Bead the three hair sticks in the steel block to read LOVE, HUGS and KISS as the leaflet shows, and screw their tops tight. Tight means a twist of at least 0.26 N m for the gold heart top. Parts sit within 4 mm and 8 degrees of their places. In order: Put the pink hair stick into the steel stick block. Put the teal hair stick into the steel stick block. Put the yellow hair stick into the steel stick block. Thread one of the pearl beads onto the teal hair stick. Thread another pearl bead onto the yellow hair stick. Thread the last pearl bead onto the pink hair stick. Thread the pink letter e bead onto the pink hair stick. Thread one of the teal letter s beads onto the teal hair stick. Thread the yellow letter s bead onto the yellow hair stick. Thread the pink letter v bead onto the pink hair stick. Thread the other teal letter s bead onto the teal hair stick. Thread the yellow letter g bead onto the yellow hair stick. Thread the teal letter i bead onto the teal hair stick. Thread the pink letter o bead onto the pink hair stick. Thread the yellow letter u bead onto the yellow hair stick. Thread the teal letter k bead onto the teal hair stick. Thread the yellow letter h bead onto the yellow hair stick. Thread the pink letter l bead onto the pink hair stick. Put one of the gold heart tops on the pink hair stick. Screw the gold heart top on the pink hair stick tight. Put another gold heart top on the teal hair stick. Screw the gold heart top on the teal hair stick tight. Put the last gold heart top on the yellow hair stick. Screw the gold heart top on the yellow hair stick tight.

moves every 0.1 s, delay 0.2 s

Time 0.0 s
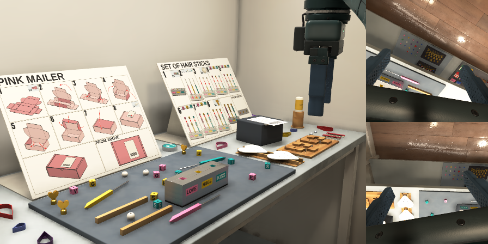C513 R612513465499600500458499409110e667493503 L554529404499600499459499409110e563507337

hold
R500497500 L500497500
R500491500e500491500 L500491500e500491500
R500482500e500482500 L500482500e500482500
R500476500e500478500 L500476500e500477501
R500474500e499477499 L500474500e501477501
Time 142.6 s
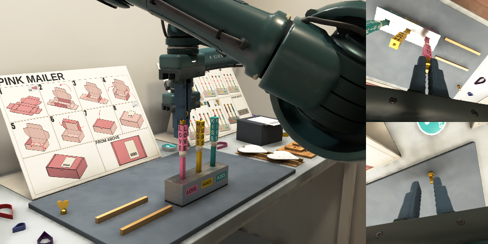C513 R501575538499600500576500565021e568509507 L500544453500600499442499419006e479480382

L500500500501554500500
L500500500501554499500
L500500500501554499500e497509501
L500500501501554499500
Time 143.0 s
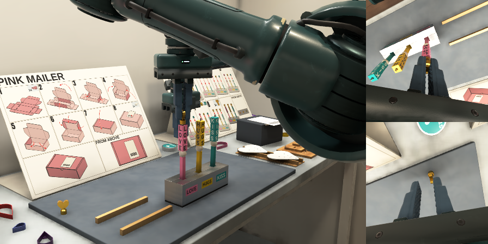C513 R501575538499600500576500565021e568509507 L500544453499600499401499488006e477484383

L501500501500554500500
L501500500500553499500e498507502
L500500500501544499500
L500500500501533499515
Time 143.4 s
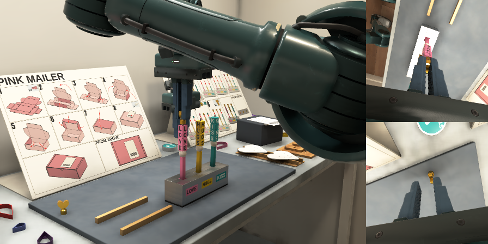C513 R500575538499600500576500565021e568509507 L500544454499600499424500565006e475489383

L500500500500518500509
L500500500500506500500
hold
L500500500500496500513
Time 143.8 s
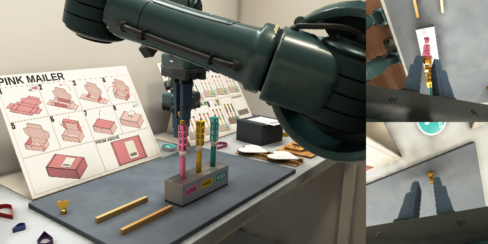C513 R501575538499600500576500565021e568509507 L500544454499600499456500590015e474491383

L500500500500476500500
L500500500500456500500e503491500
L500500500499448500500
L500500500499446500500
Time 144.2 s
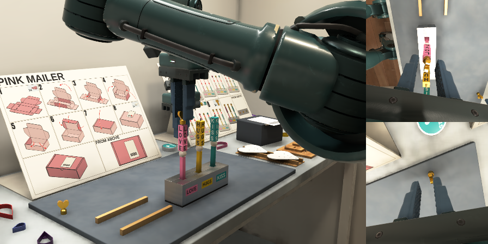C513 R501575538499600500576500565021e568509507 L500544454500600499436500576028e474491383

L500500500500446501500e503491499
L500500500500446501500
L501500500499446500500e505488499
L500500500500446500500
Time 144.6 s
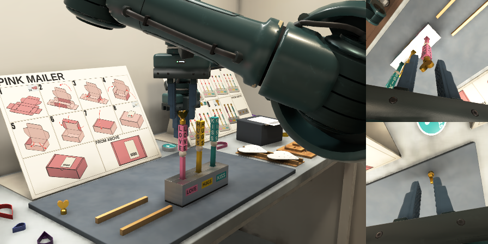C513 R501575538499600500576500565021e568509507 L500544454499600499400499505028e476487383

L500500500500446500500
L500500500499446500500e505488499
L500500500499446500500
L500499500500446501500
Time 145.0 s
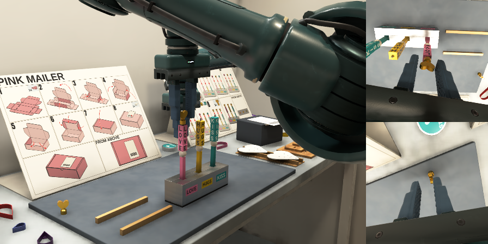C513 R501575538499600500576500565021e568509507 L500544454500600499429500429028e477482382

L500500500500446501500e507487499
L500500500500449500495
L500500500500464500500
L500500500500480500473
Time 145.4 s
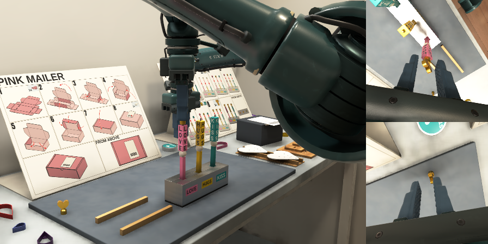C513 R501575538499600500576500565021e568509507 L500544454499600499504499400028e480477382

L500500500500485500500
L500500500500488500500
L500500500500512500500
L500500500500540500500e496507501
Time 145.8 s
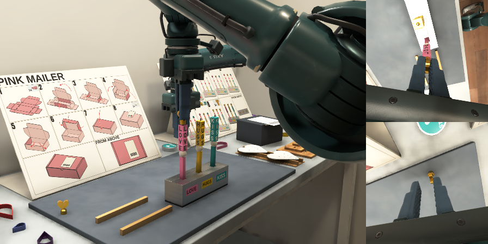C513 R501575538499600500576500565021e568509507 L500544454500600500537500407007e482474382

L500500500500552500500
L500500500500554499500
L499500500500554499500e494512500
L500500500501554500500
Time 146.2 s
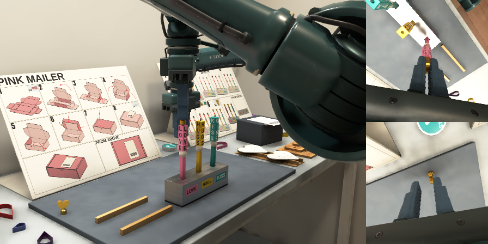C513 R501575538499600500576500565021e568509507 L500544454499600499480499402006e480477382

L500500500501554500500e495510500
L500500500500554500500
L500500500500554500500e496510501
L500500500501554499500
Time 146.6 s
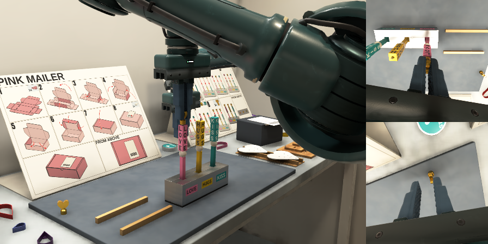C513 R501575538499600500576500565021e568509507 L500544453500600499414499449006e477482382

L500500500501555499500e496510501
L500500501501555500500
L500500501501554500500e498507502
L500500500501552499500
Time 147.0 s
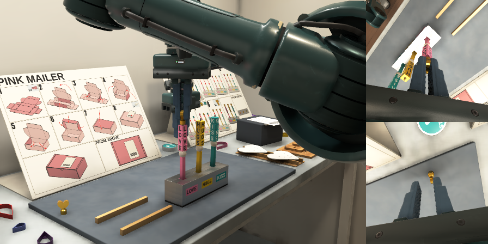C513 R500575538499600500576500565021e568509507 L500544453500600499404500529006e475487383

L500500500500544500500
R500500500 L500500500500533500515
L500500500500518500509
L500500500
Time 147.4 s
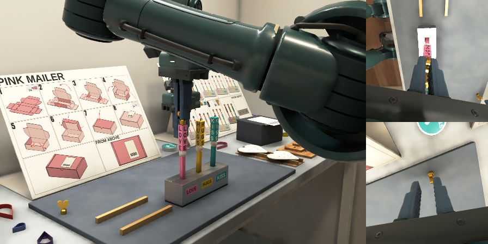C513 R501575538499600500576500565021e568509507 L500544453499600499447501585006e474491383

hold
L500500500500496500513e501496499
L500500500500477500500e502493499
L500500500500457500500
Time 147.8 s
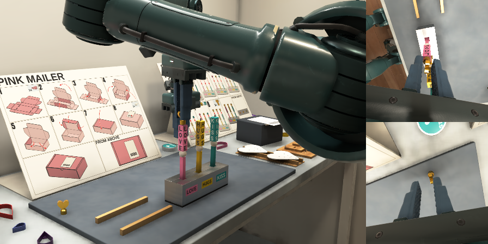C513 R501575538499600500576500565021e568509507 L500544453499600499455501589015e474492383

L500500500500448500500
L500500500500446500500e503490499
L500500500499446500500
L501500500499446500500
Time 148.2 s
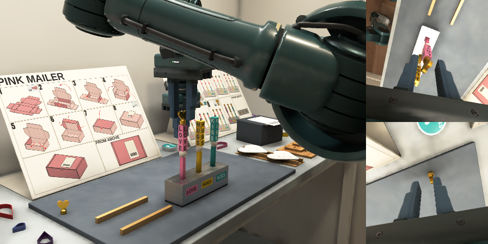C513 R501575538499600500576500565021e568509507 L500544453500600499411500545028e475489383

L500500500499446501500e505488499
L500500500500446501500
L500500500500446501500
L500500500500445500500e505489499
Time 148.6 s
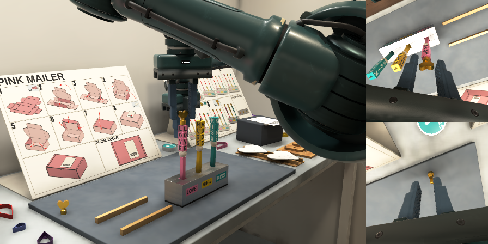C513 R501575538499600500576500565021e568509507 L500544454499600499407499464028e477484383

L500500500500446500500
L500500500499446500500
L500500500499446500500e506488500
L500500501500449501495
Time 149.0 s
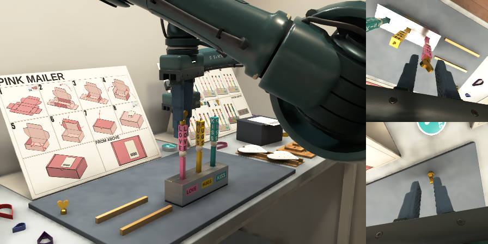C513 R501575538499600500576500565021e568509507 L500544453500600499464499407028e479480382

L500499500500464501500
L500500500500480500473
L500500500500484500500
L500500500500484500500
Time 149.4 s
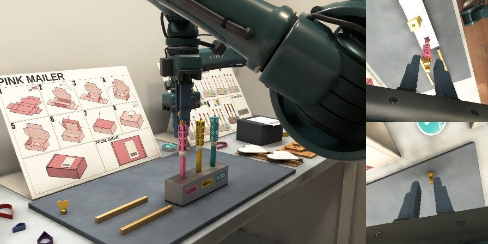C513 R501575538499600500576500565021e568509507 L500544454499600499527499404019e481475382

L500500500500490500500e503495500
hold
hold
hold
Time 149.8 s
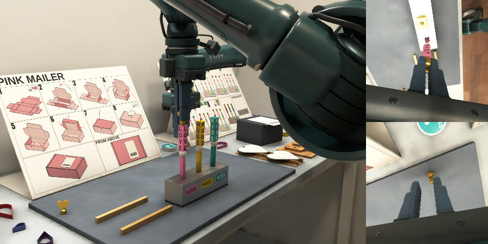C513 R501575538499600500576500565021e568509507 L500544454500600499544500410006e482474382

L500500500500523500500
L500500500500546499500
L500500500500553499500e493512499
L500500500501554500500
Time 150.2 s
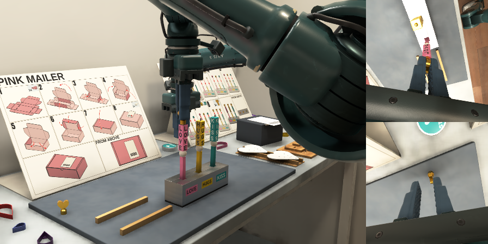C513 R501575538499600500576500565021e568509507 L500544454499600499521499402006e481475382

L500500500501554500500e495510500
L500500500500554500500
L500500500500554500500
L500500500501554499500e495510500
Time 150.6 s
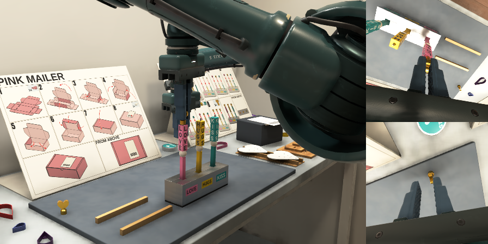C513 R501575538499600500576500565021e568509507 L500544454500600499442499418006e479480382

L500500500501554499500
L500500500500554500500
L500500500500554500500e497509501
L500500500501554499500
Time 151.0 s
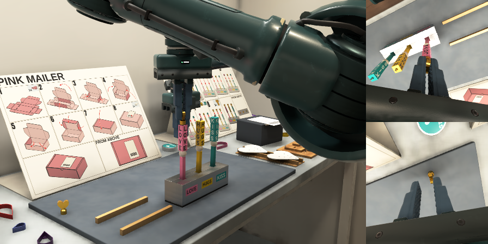C513 R501575538499600500576500565021e568509507 L500544453500600499401500488006e476485382

L500500500501554499500e498507501
L500500501501553500500
L500500501500544500500
L500500500500533500515
